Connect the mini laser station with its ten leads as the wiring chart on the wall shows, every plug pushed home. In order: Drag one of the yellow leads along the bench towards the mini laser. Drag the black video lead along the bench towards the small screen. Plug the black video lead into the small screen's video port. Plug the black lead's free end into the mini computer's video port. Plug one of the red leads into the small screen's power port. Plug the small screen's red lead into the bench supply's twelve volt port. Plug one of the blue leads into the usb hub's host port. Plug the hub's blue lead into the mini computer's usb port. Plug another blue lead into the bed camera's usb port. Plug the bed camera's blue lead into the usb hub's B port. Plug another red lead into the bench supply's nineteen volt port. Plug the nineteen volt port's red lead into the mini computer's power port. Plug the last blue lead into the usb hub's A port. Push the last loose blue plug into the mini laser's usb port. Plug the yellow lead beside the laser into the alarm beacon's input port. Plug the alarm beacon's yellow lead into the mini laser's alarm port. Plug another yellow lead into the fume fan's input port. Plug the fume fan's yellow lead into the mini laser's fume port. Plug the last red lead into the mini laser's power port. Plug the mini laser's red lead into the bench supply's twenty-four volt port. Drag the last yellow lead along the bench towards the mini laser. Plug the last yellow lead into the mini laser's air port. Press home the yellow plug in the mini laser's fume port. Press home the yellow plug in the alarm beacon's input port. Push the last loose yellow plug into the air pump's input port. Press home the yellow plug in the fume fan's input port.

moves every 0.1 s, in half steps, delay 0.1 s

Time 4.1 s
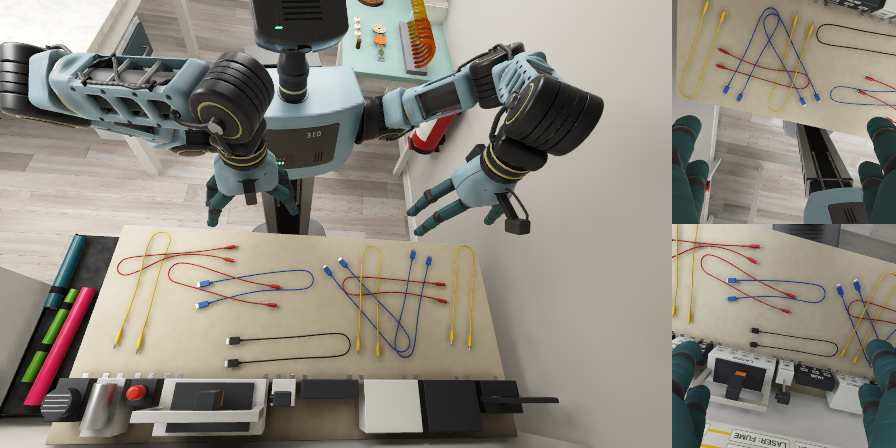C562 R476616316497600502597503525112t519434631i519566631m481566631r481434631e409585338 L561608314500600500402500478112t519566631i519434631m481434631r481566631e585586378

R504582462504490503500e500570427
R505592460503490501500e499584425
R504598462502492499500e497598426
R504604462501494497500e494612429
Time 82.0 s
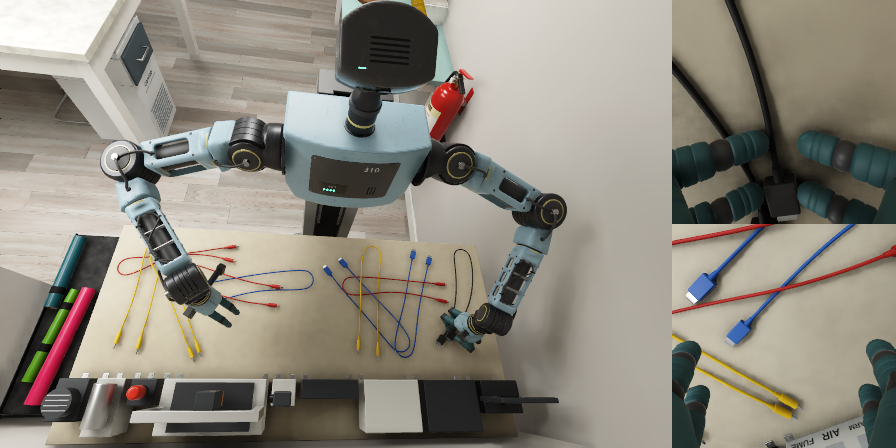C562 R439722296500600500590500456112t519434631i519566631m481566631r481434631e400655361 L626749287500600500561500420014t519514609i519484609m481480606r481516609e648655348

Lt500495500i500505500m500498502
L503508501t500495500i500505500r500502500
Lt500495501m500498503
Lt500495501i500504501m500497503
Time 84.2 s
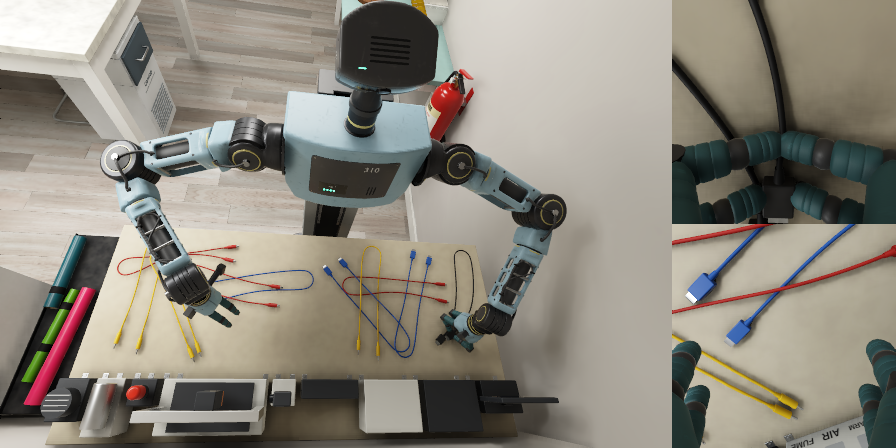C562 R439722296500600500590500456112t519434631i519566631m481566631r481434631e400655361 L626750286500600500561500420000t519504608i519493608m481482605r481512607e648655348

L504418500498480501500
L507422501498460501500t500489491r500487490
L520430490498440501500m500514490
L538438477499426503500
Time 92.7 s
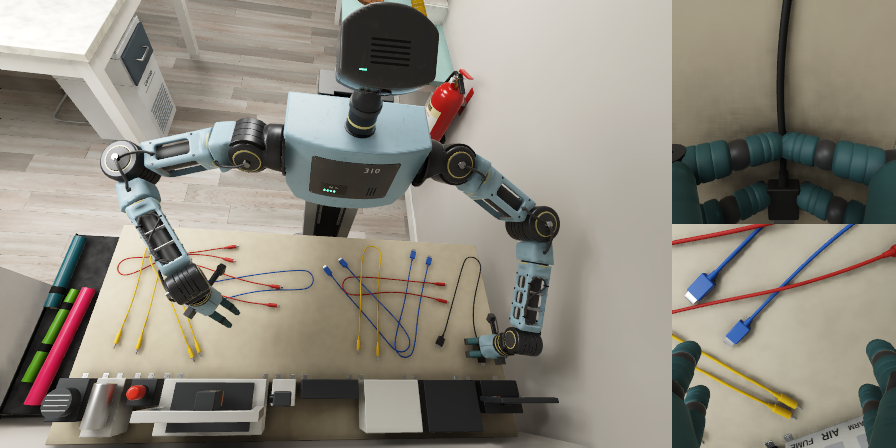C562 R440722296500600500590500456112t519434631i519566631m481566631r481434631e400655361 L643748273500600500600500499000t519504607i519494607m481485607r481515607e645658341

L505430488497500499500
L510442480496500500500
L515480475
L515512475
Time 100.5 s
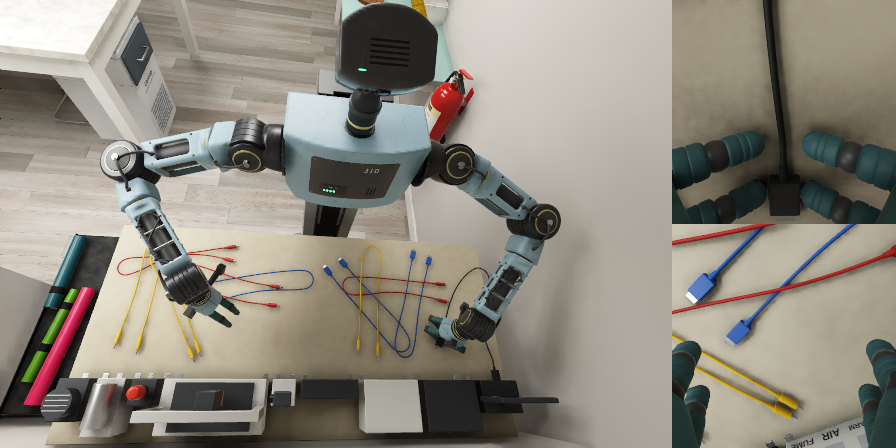C562 R439723296500600500590500456112t519434631i519566631m481566631r481434631e400655361 L614750283500600500587500451020t519517608i519482608m481482608r481518608e645659343

Lt500496501i500504501m500499501r500501501
Lt500495500i500505500m500499500
Lt500495500i500505500
Lt500496501i500504501
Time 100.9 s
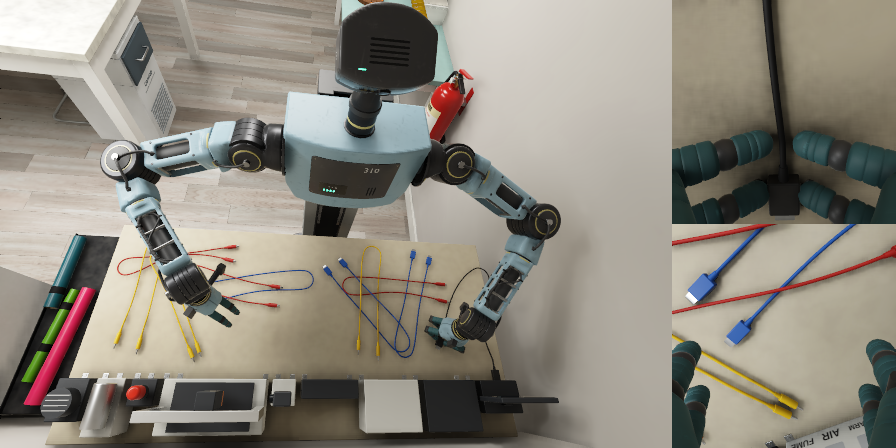C562 R439722296500600500590500456112t519434631i519566631m481566631r481434631e400655361 L614750283500600500587500451007t519511608i519487608m481483608r481517608e645659343

Lt500496501i500504501
Lt500496501i500504501
L502508504t500496501i500504501
Lt500496501i500504501
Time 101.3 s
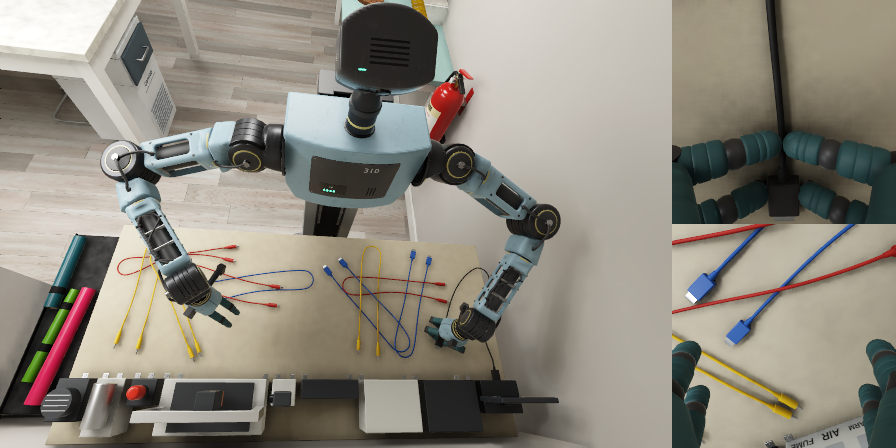C562 R439722296500600500590500456112t519434631i519566631m481566631r481434631e400655361 L614750283500600500587500451000t519506609i519491608m481482608r481517608e645659343

Lt500499499i500502499m500503499r500497499
Lt500494495i500510493m500511494r500490494
L502508504t500490491i500516487m500517488r500483488
Lt500489491i500517486m500518487r500482487
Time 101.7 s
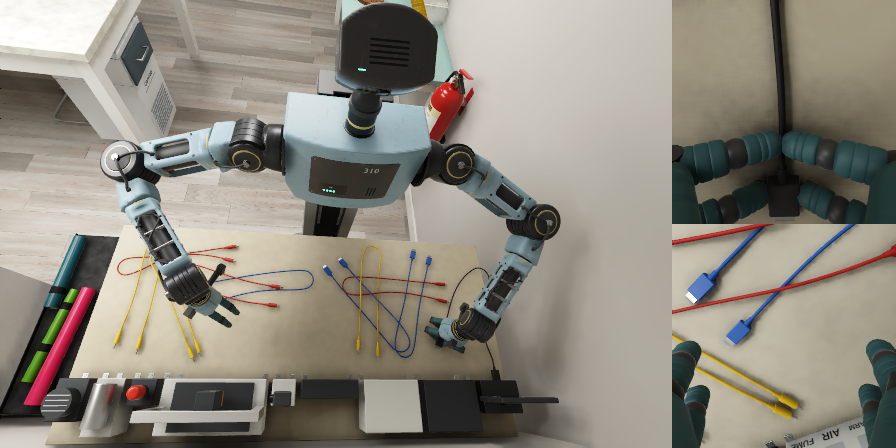C562 R439723296500600500590500456112t519434631i519566631m481566631r481434631e400655361 L614750283500600500587500451000t519506608i519492608m481484608r481516608e645659343

Lm500517488r500483488
Lr500484488
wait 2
L501472502
L501446502500498500500
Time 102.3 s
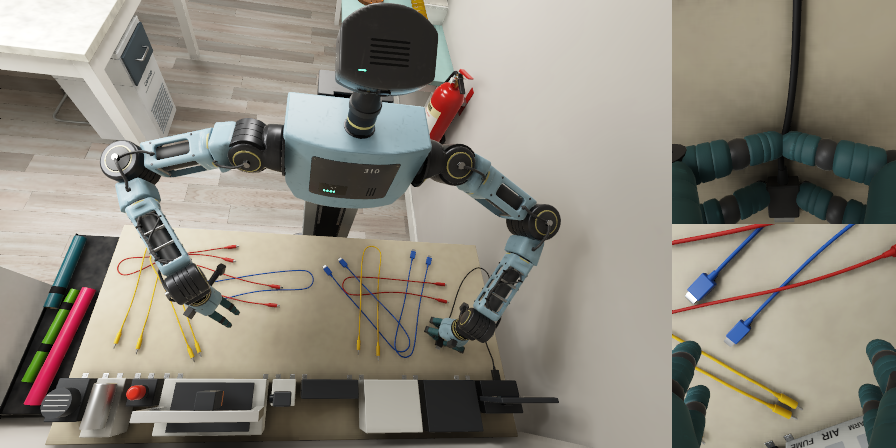C562 R439722296500600500590500456112t519434631i519566631m481566631r481434631e400655361 L614750283500600500587500451000t519505608i519493608m481484607r481515607e645659343

L502426499500486500500
L503426496498470501500
L506430481497452499500
L511438463497440499500
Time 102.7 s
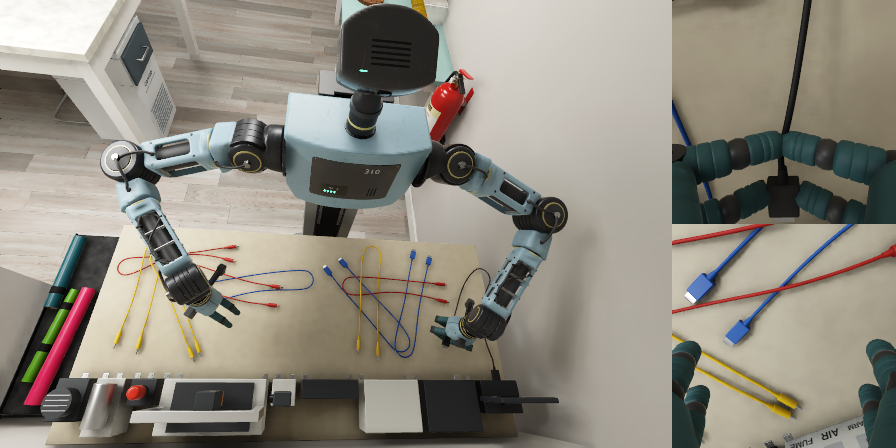C562 R440722296500600500590500456112t519434631i519566631m481566631r481434631e400655361 L614738282500600499592500461000t519505608i519493608m481484608r481515607e647655345

L512460452498440501500
L512488447498446501500
L512520443497464499500
L508544443
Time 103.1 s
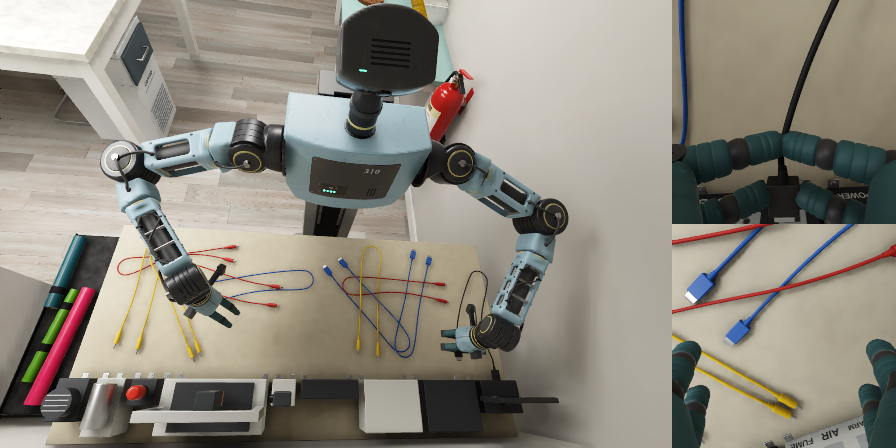C562 R440722296500600500590500456112t519434631i519566631m481566631r481434631e400655361 L616732274500600498600500495000t519505608i519493608m481484608r481515607e647654343

L506552453
L501546466
L500528482
hold
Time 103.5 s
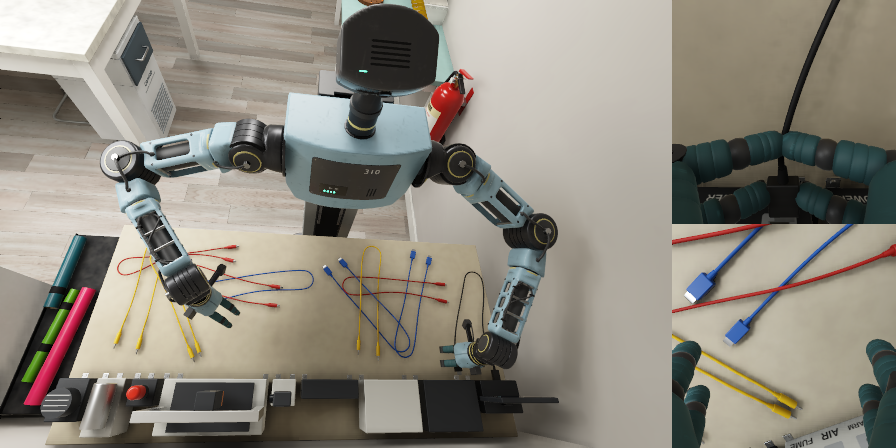C562 R440722296500600500590500456112t519434631i519566631m481566631r481434631e400655361 L617741265500600498600500500000t519505608i519493608m481484608r481515607e642660336

hold
L499500503
hold
hold
L499500498498502501500
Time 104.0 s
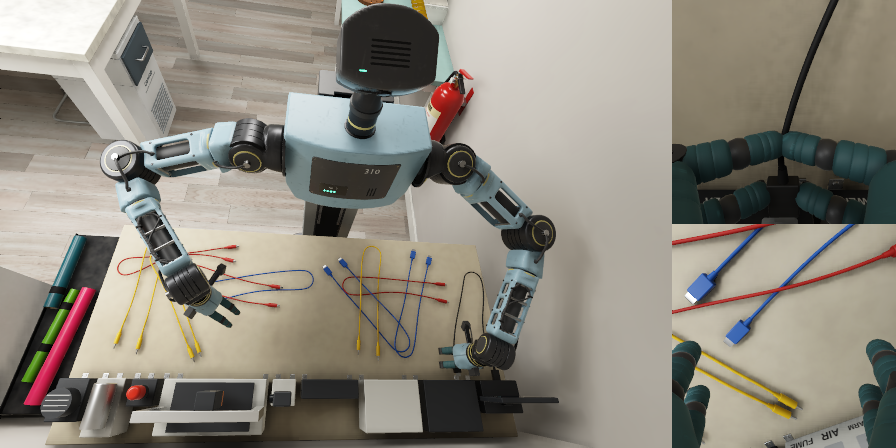C562 R440722296500600500590500456112t519434631i519566631m481566631r481434631e400655361 L617742265501600497600499499000t519505608i519493608m481484608r481515607e641661335

L497498495
L496498493498504501500
L497498490
L497498490
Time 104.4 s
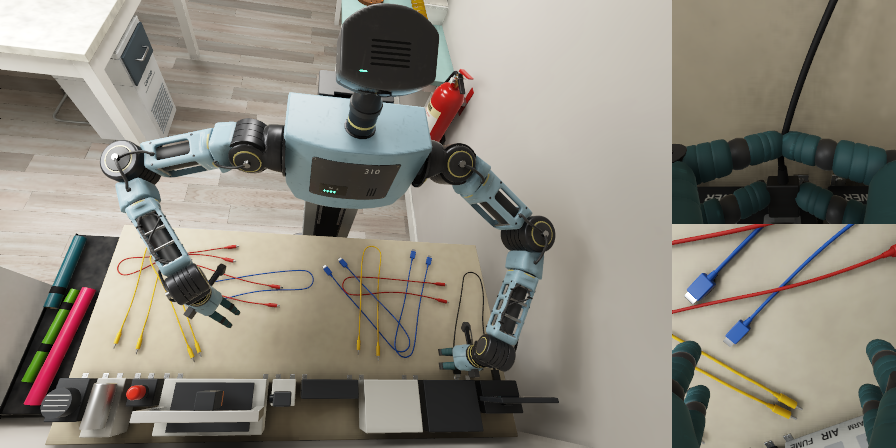C562 R440722296500600500590500456112t519434631i519566631m481566631r481434631e400655361 L617742264500600497600500498000t519505608i519493608m481484608r481515607e640661334

L499498489
L499498489
L499498489
L500498487
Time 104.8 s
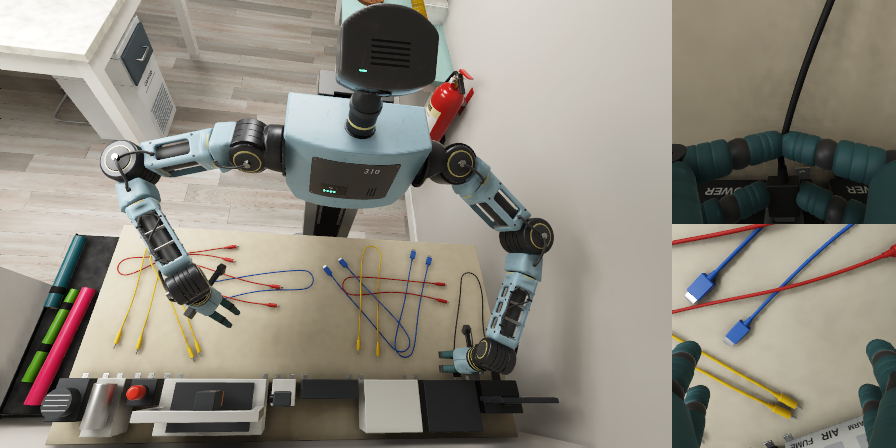C562 R440722296500600500590500456112t519434631i519566631m481566631r481434631e400655361 L617741262500600497600500497000t519505608i519493608m481484608r481515607e639662333

L501500484
L500500482
L499500480
L500500478
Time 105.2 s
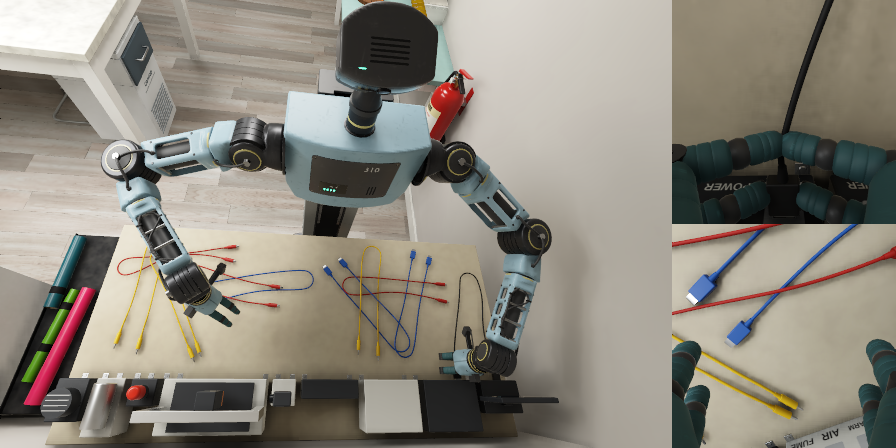C562 R439722297500600500590500456112t519434631i519566631m481566631r481434631e400655361 L617741260500600496600500497000t519505608i519493608m481484608r481515607e638662332

L502500481
L500498482
hold
hold
